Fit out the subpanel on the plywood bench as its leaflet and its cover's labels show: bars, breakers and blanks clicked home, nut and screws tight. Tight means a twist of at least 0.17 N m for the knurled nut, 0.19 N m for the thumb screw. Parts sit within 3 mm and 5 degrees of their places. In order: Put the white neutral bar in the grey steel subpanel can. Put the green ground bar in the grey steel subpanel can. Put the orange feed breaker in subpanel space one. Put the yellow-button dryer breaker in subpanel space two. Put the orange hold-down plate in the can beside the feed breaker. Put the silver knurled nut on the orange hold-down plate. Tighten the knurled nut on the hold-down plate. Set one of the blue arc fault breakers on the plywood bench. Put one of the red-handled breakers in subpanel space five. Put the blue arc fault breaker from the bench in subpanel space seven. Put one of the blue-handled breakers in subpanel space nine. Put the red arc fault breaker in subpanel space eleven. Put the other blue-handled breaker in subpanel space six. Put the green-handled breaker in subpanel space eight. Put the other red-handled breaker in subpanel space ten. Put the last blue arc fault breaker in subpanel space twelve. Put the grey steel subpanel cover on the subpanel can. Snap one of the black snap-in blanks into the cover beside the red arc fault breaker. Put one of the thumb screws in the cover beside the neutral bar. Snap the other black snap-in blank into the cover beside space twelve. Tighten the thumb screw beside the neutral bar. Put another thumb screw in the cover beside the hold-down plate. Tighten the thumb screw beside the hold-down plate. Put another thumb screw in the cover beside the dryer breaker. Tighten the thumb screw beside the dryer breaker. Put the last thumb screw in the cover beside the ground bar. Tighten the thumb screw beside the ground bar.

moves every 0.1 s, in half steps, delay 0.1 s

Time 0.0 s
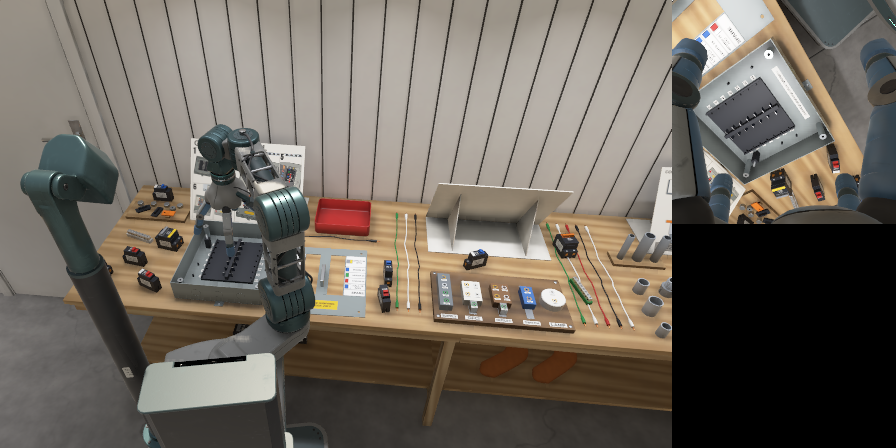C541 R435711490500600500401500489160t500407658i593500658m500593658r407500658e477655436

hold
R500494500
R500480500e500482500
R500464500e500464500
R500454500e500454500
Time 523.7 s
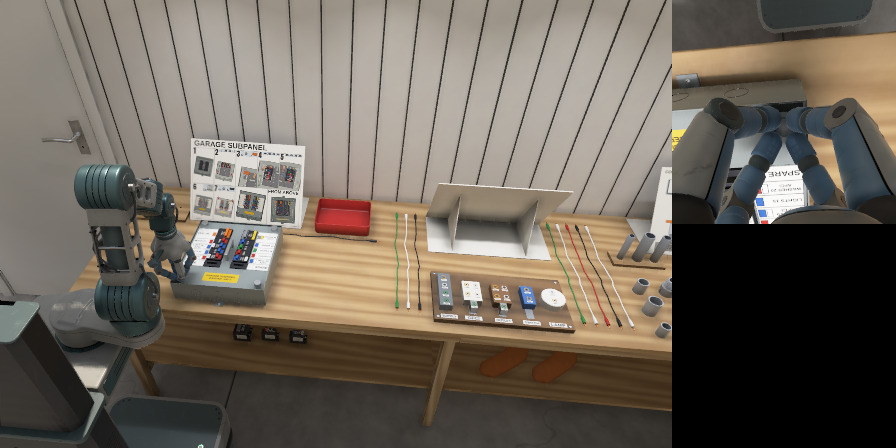C541 R385764497500600500461500592013t500483658i516500657m500516657r484500657e386647447

R500506503500616500500e495508496
R502506501500616500500
R500506500500614500500
R500506503500614500500
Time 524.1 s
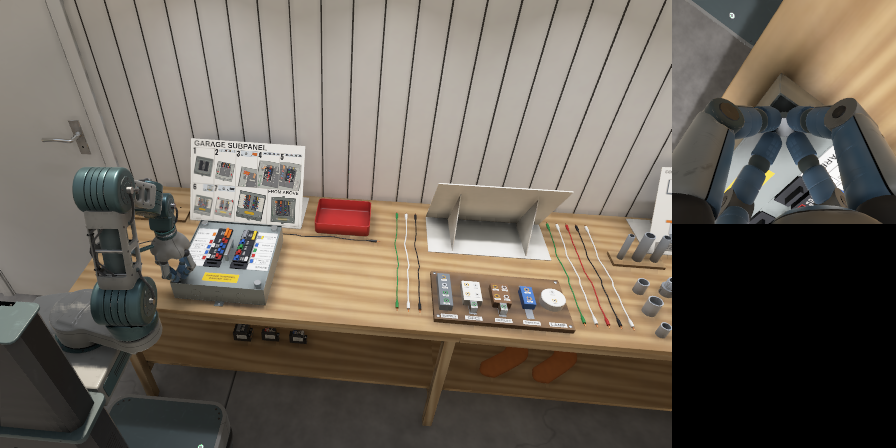C541 R385764497500600500542500591014t500483658i517500658m500517658r484500657e385648446

R502506501500614500500
R500506500500616500500t500502499
R502506501500616500500
R502506501500614500500e494508498
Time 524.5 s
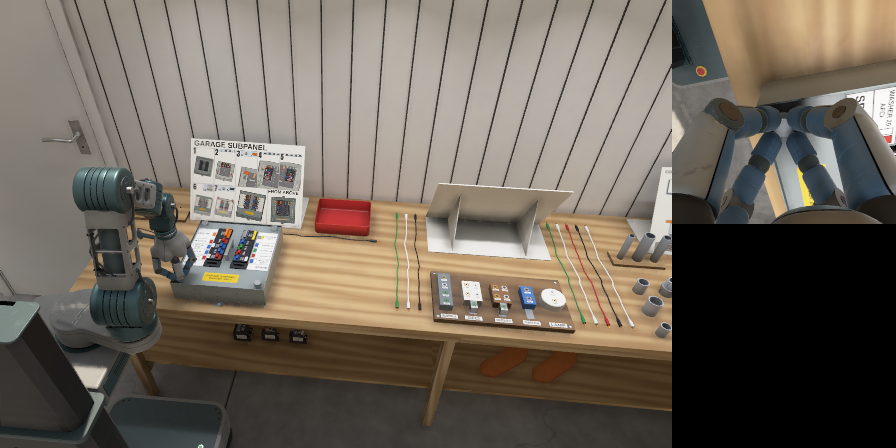C541 R385764497500600500596500529014t500483658i517500658m500517658r483500657e385649446

R500504500500614500500i499500499
R500504500500616500500r501500500
R502506501500616500500
R502504501500614500500
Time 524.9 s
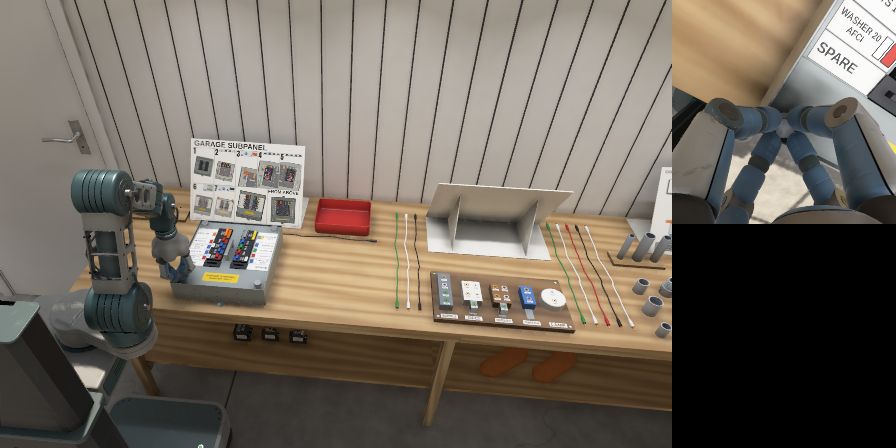C541 R385764497500600499586500449014t500484658i517500658m500517658r483500658e384650445

R500504500500614500500i498500499m500499499
R502504501500608500500t500502499r502500500e494508495
R502504501500570500500
R500504500i498500500m500498500
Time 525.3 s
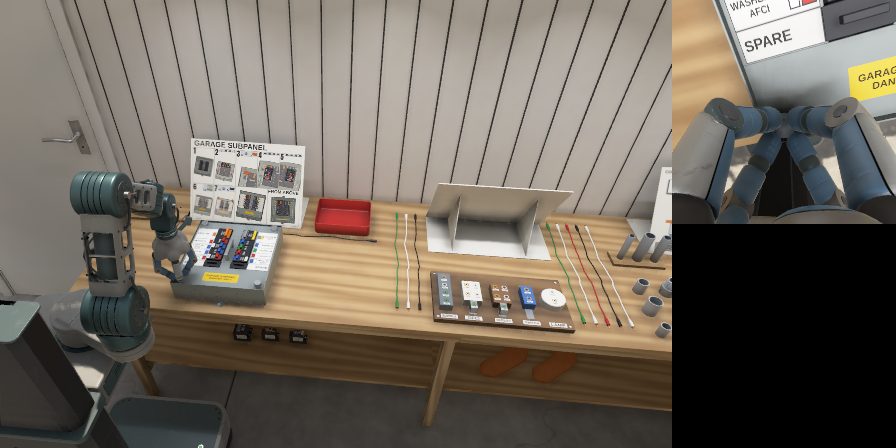C541 R385764497499600500533500406014t500484657i517500657m500517658r483500658e383651444

hold
hold
R500496500t500499499i501500499m500500499r499500499
R500490500498494499500t500501499i498500499m500498499r502500499
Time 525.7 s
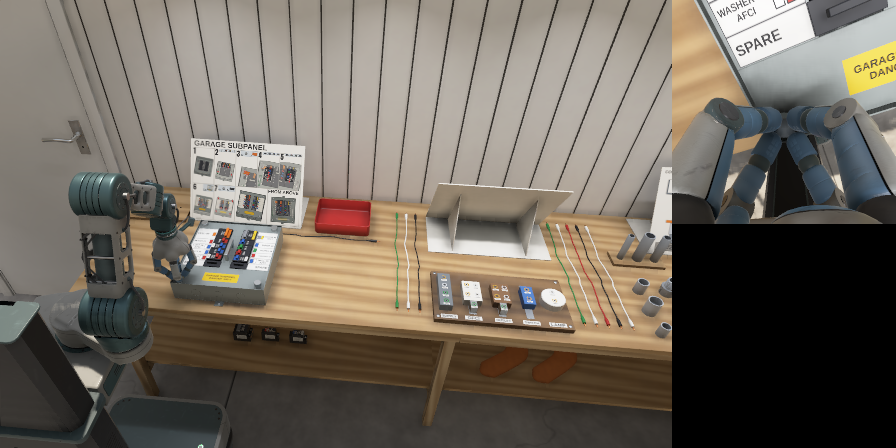C541 R385764497499600500531500405014t500484657i517500658m500517658r483500658e383650444

R500492500501456498500
R499496502501414498500t500500501i499500500m500499500r501500500
R502498501500392500500
R502500501500388500500
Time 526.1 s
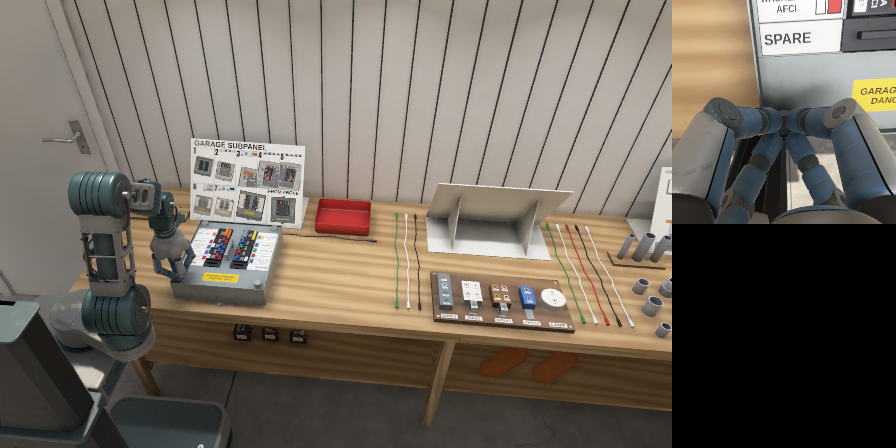C541 R385763497500600500575500434013t500484657i516500657m500516657r484500657e384649444

R500500500500388500500
R500500500500388500500e500500500
R500500500500388500500
R498500499500386500500
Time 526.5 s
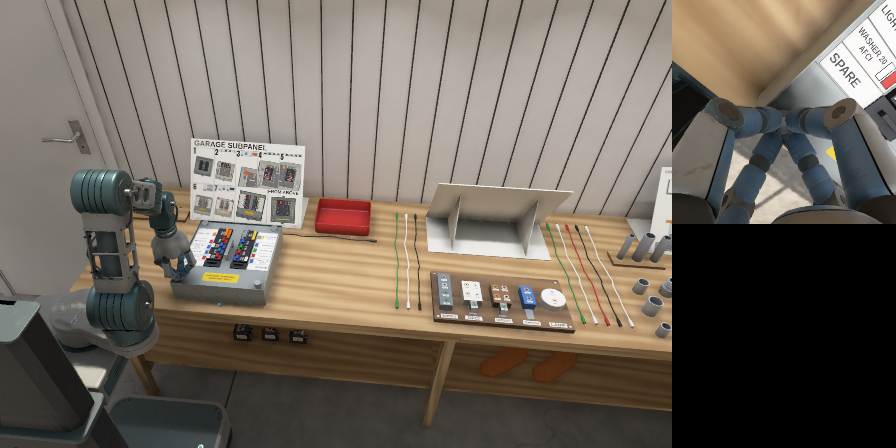C541 R385763497500600500599500511013t500484657i516500657m500516657r484500657e384649444

R499500502500386500500
R500502500500388500500
R501500498500388500500
R500500500500388500500
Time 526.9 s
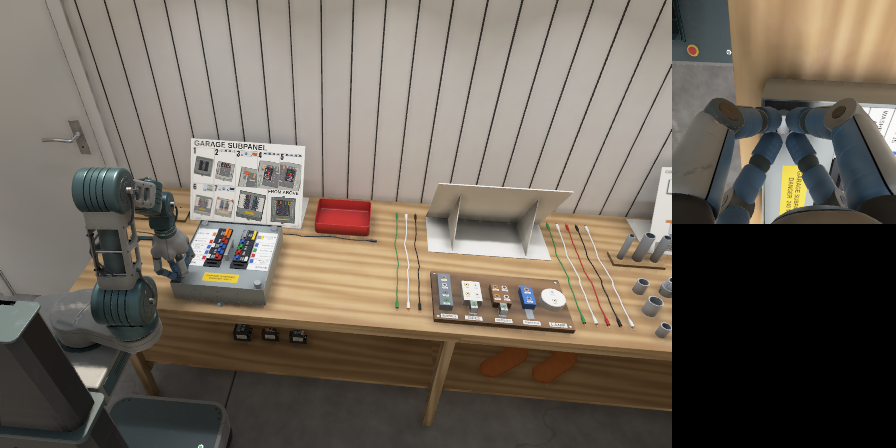C541 R385763497500600500558500581013t500484657i516500657m500516657r484500657e385648445

R499500502500388500500
R499500502500388500500
R500500500501388498500e498502499
R500500500501388498500
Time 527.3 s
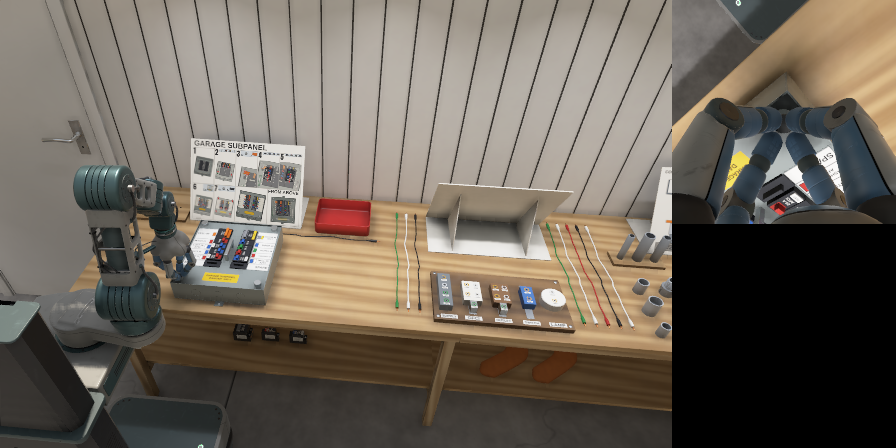C541 R385763497500600501479499598013t500484657i516500657m500516657r484500657e386647445

R501500498500388500500
R502500501498388499500
R499500502500388500500
R498500499500388500500
